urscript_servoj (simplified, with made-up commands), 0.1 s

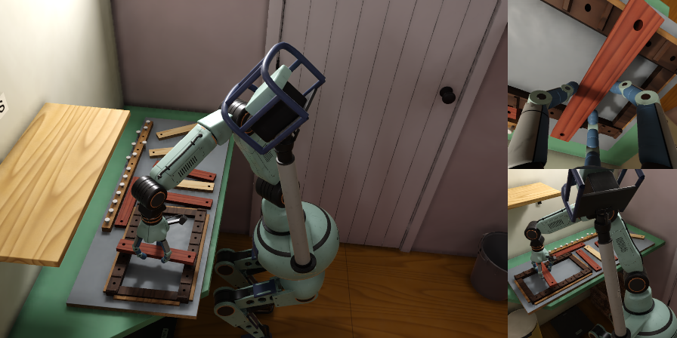R joints -42 8 95 -10 67 -34, 373 288 81, 0 -1 -100, 19 98 -1, 54, tips 0 -32 149, 31 20 149, -30 19 148. Torso joints 56. Base. Camera 182 1256 1262, -7 -76 -65, -100 3 6
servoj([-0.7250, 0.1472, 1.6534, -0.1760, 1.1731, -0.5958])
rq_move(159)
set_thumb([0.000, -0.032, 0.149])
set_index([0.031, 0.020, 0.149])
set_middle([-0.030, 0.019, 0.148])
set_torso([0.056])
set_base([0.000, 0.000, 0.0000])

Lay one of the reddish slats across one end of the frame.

servoj([-0.7967, 0.2529, 1.5065, -0.1819, 1.2179, -0.6180])
rq_move(186)
set_thumb([0.000, -0.022, 0.147])
set_index([0.025, 0.013, 0.147])
set_middle([-0.026, 0.012, 0.147])
